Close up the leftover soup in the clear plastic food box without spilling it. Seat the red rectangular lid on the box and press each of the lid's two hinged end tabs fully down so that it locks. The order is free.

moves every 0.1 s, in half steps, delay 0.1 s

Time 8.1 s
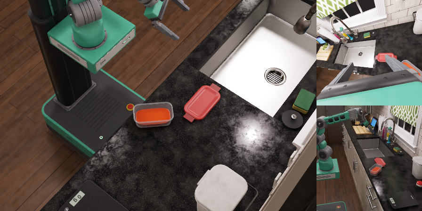C558 R527804523568574497470524408110e428778583

hold
R502506496
R509518492503502501500
R520540482508506502500
R529562471516508502500
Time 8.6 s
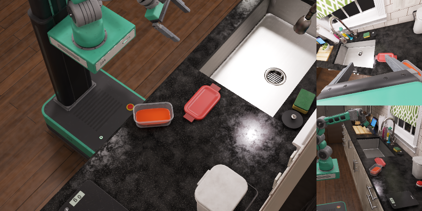C558 R529808522567574498468526409110e428779582

R535580462521512503500
R539586460527516504500
R536584464529520505500
R532580469532522505500
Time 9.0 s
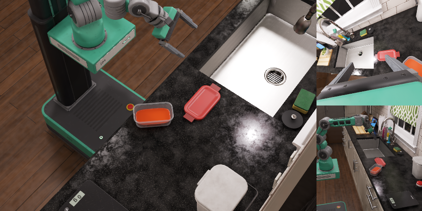C558 R536824514565576505459541419110e434781573

R527572472532522508500
R524566475532524508500
R522560478530524509500
R517554482529524512500
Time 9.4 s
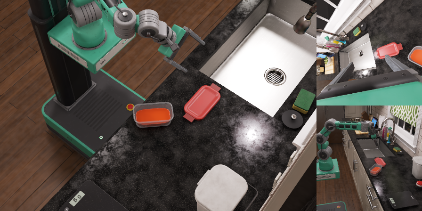C558 R541838509562578512444554437110e440783563

R516550485529524512500
R516548485530524513500
R516550485530524513500
R516550485529524512500
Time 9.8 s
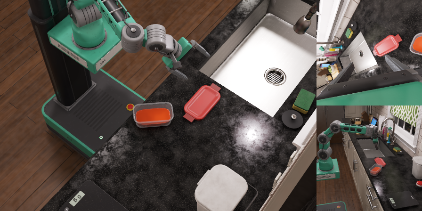C558 R544848506557580519430559460110e446787553

R516550485528524513500
R515546486526524514500
R515546486525526517500
R512542485524526518500
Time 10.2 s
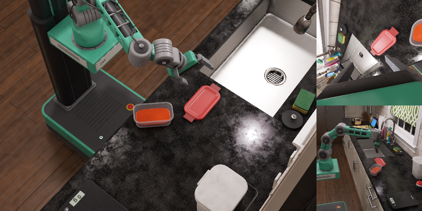C558 R547858503553581524419557484110e452793545

R508540487522526519500
R509540489522526519500
R509542489523528521500
R511542488523528521500
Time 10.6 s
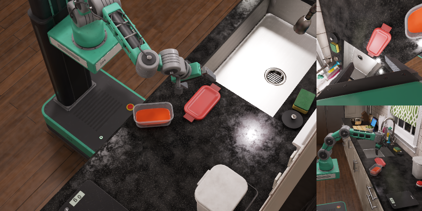C558 R549865501547584528412548505110e456797540

R511544491523528521500
R511542495522526519500
R511544498522526519500
R512546497522526519500
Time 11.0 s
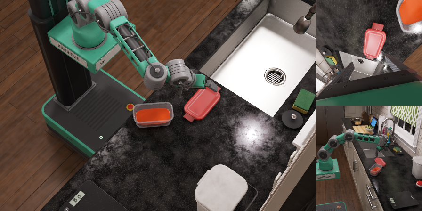C558 R551873499541585533410532529110e462805532

R510552501522528522500
R512558504519528521500
R513560508517528522500
R509558511514526522500
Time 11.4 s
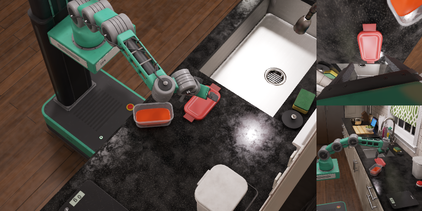C558 R554885500534586538415511551110e470819525

R508550509511520517500
R507532507507512510500
R502516503504506507500e508526495
R502508499502504503500e505520497
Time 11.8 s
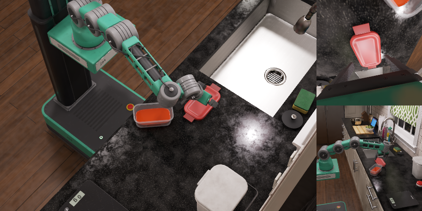C558 R555893501531587540420501560110e473825524

Re502512499
R499500503
hold
R500500500
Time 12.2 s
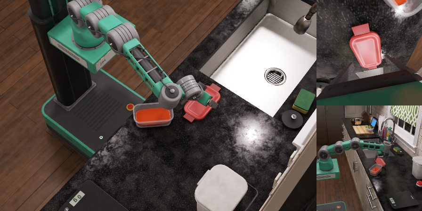C558 R555893501531587540421500561110e473826523

hold
R500502500
R502508503e498476511
R503516508e494460516
R503524508e495462518
R504528507e497474514
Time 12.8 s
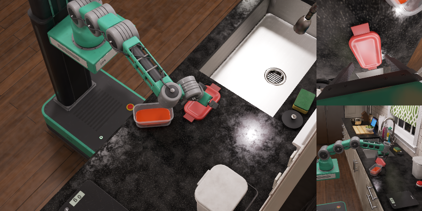C558 R555896503530586540421500561110e472821525

R503526505e499484510
R502518503e500490507
Re501494504
R502504499
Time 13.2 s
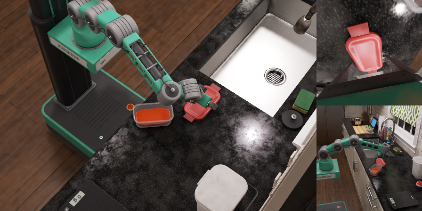C558 R556900504530586540421500561110e472819527

hold
R500500500500500500460
R500498500500500500460
R500500500500500500460
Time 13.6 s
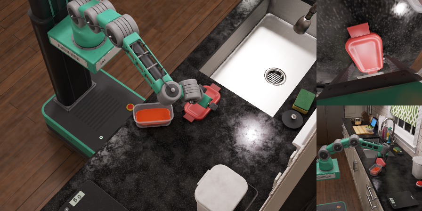C558 R556900503531586540421500561110e472819527

R500500500500500500460
R500500500500500500460
R500500500500500500490
R500500500500500500490
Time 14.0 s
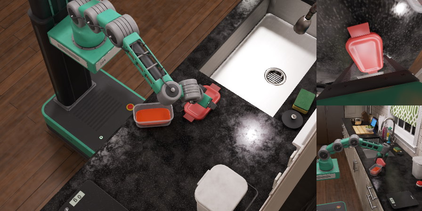C558 R556900503531586540421500561097e472819527

R500500500500500500490
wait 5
R499488498
R496470498
R483444492500508500500
R468426488500518500500
R452412481500526500500
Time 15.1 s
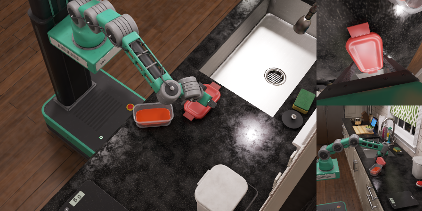C558 R554893502532586539423500564097e469813528

R442414474500528500500
R434434469501532502500
R428458466501536502500
R420482466501540502500
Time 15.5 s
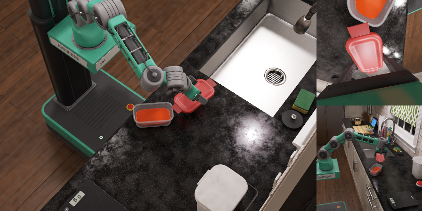C558 R542878497540586531438500579097e456797535

R418494463498540501500
R415500462498540501500
R415500462499538503500
R417504461499538503500
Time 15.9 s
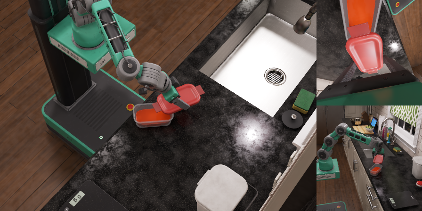C558 R526877490547586519462500593097e445787544

R424508464499536503500
R431516469501530502500
R442520474500520500500
R455522479498510501500
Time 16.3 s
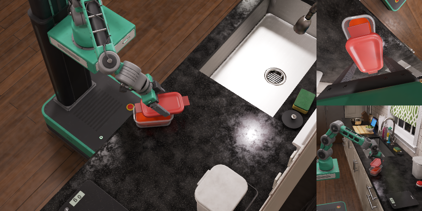C558 R511879483550586508484500599097e439784549

R470518487498506501500
R484510494
R493506497
hold
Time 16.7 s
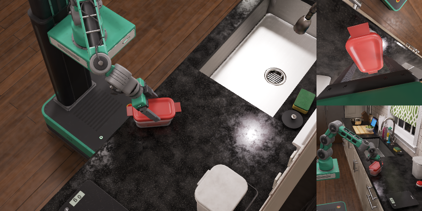C558 R505882481550586506488500599097e437783549

Re503494493
hold
hold
hold
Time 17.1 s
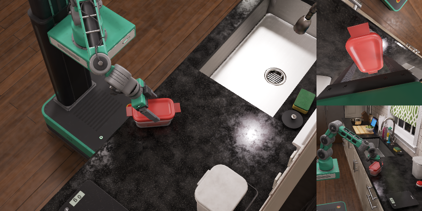C558 R505882480550587506488500599097e437783549

R501502502498500501500
R502504503495500503500
R504506507491500504500
R504506507489500505500
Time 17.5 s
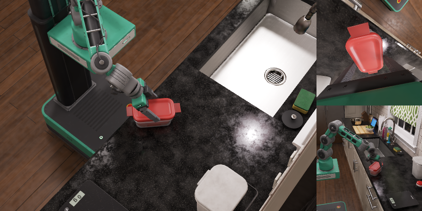C558 R506883481548587503488503599097e438782551

R502508503491500504500
R501508502492500503500
hold
R499502498
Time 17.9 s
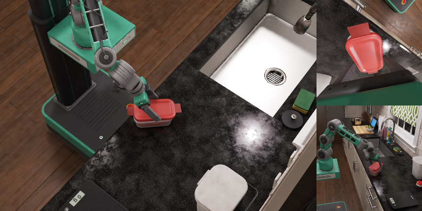C558 R506885482547588498488508599097e438781554

R496502493
R493502493
R493502493502500499500
R494502494504500499500
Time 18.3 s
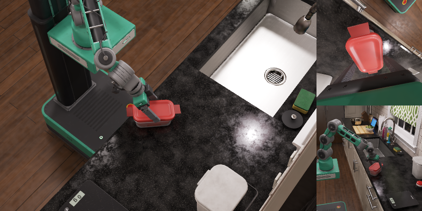C558 R505885481547588499488508599097e438782553

R496504493508500497500
R497506495509500496500
R498508497509502496500
R499510498508500497500
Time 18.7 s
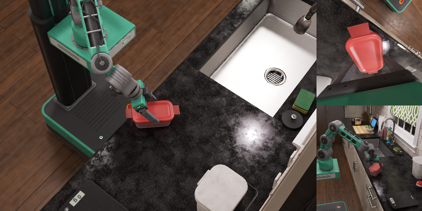C558 R504886480549587503488503599097e438783549

R500512500
R500510500502500499500
hold
hold
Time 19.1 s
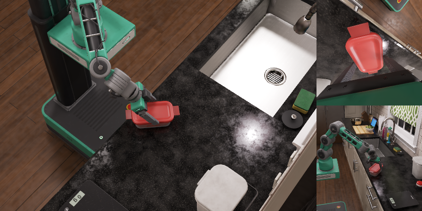C558 R504887480550587506488500599097e438785546

R500500500500500500500
hold
hold
hold
R499502498500500500513
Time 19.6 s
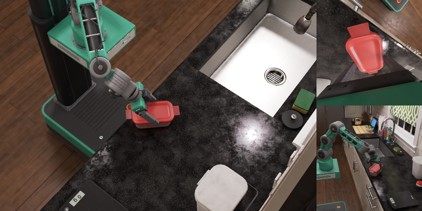C558 R505887480550587506488500599097e438785547

hold
hold
hold
hold
R501498502
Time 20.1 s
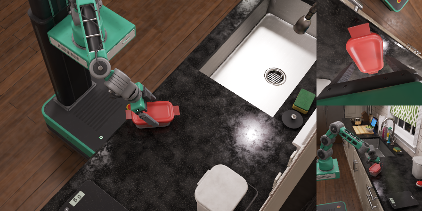C558 R504887480550587506488500599110e438785546

hold
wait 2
R500492500
R500484500500502500491
R493474500501506497500
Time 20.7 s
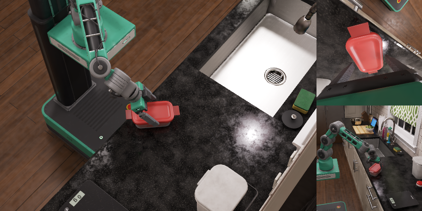C558 R504886480550587506488500599110e438784547

R484470498500512493476
R476474497501516490500
R472482497500520488472
R469488496500522488500
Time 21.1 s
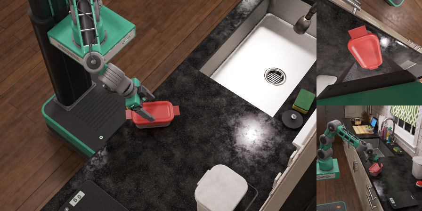C558 R500880479555583500499501600081e434782552

R466488496500524486475
R465490497500524486500
R463492495500524486478
R461494495498524487500
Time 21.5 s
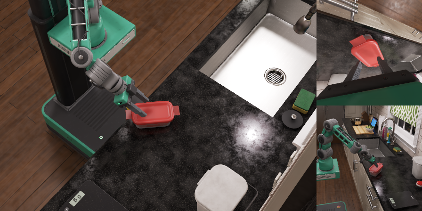C558 R493878479562578490516500599047e430779558

R457498493496526486479
R452500493496526486500
R449502495496528486479
R449504495496528486500
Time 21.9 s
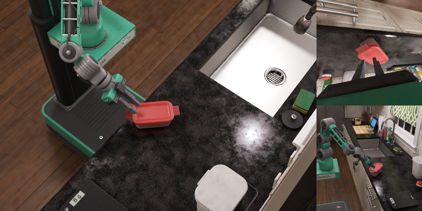C558 R484878477567571476533500594017e427778564

R451508494493528486482
R458510494493526486500
R468516495494524487500
R482514495496518491500
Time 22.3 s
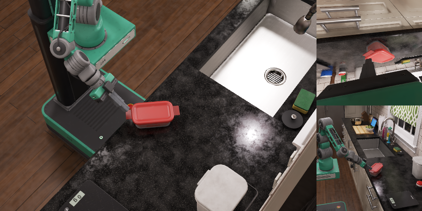C558 R475880476567563461550500587000e425778567

R493512497497512495500
R499508498
hold
hold
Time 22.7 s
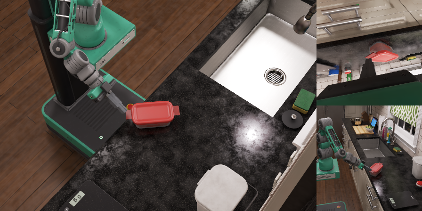C558 R475882476567560457555500584000e425778567

hold
R500510500
R500520500
R500530500
R502534499
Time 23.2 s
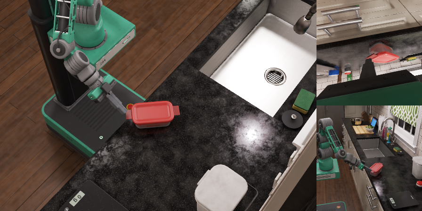C558 R475884476567561457554500584000e425779564

R503534501
R503536501
R504532502
R506526501
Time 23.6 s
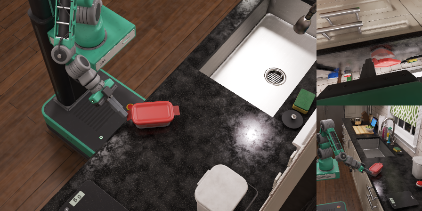C558 R475891476567561457554500584000e424781559

R510518501
R511510502
hold
R503500501
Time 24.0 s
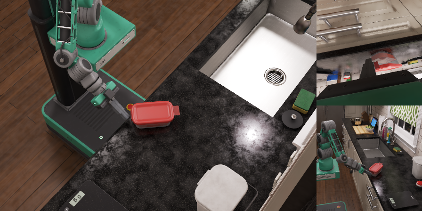C558 R477894476567561457554500584000e424782557

hold
hold
R494490499
R490476499500502500500
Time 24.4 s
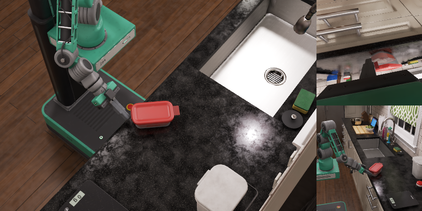C558 R477894476567561457554500584000e424782557

R489450498500506500500
R496430498500512500500
R513422498500520500500
R534432501500528500500
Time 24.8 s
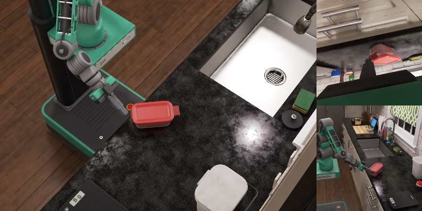C558 R476882476563561451561500579000e427777571

R561458505500532500500
R580482509500536500500
R591496512500538500500
R591498512497540499500
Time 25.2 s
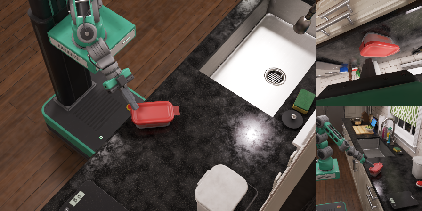C558 R488877477552561440576500565000e428776583

R591498512497540499500
R591498512497540499500
R590498513498540501500
R587500512498538501500
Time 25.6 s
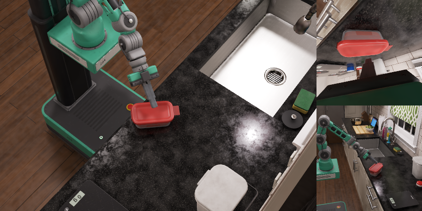C558 R506876479534560427591500542000e431776579

R585500513497538499500
R583504513497538499500
R568512513498536501500
R552520509498530501500
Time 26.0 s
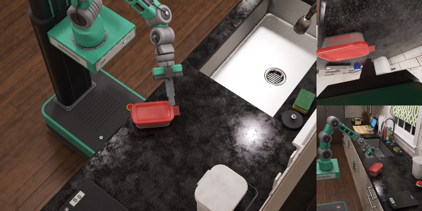C558 R524877482511559420599500514000e457782572

R530526506500522500500
R514526503499512498500
R503518501499506498500
hold
